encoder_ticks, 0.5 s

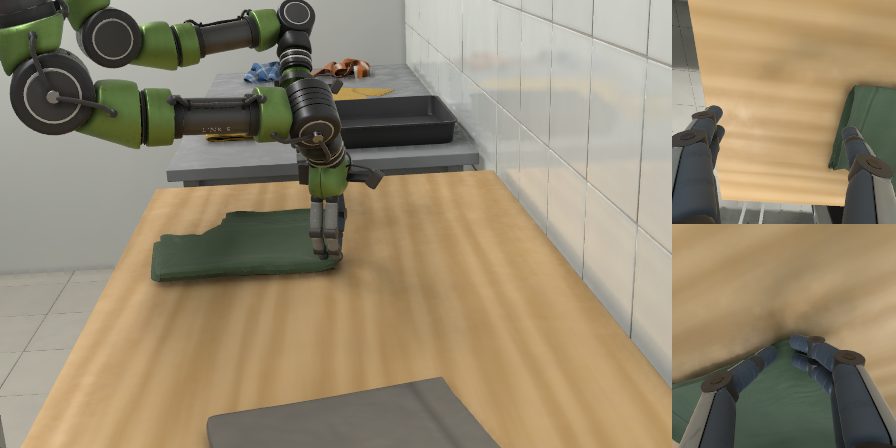R joints -5 3 83 36 -66 113, 510 -125 28, 0 0 -100, -47 -88 0, 14, tips 0 -16 146, 12 15 147, -12 15 147. L joints 10 13 82 40 -107 78, 529 233 102, 0 -1 -100, -16 -99 1, 126, tips 0 75 146, 12 -74 147, -12 -74 147. Torso joints 727. Base. Camera 253 -1423 500, 19 93 -31, 98 -21 -5
1992,2081,2987,2461,1300,3335,14,0,-16,146,12,15,147,-12,15,147,2165,2197,2982,2498,836,2935,126,0,75,146,12,-74,147,-12,-74,147,727,0,0,2048

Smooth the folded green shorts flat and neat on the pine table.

1992,2082,2977,2463,1308,3330,14,0,-16,146,12,16,147,-12,15,146,2165,2197,2981,2498,836,2935,126,0,74,146,12,-74,147,-12,-74,147,727,0,0,2048
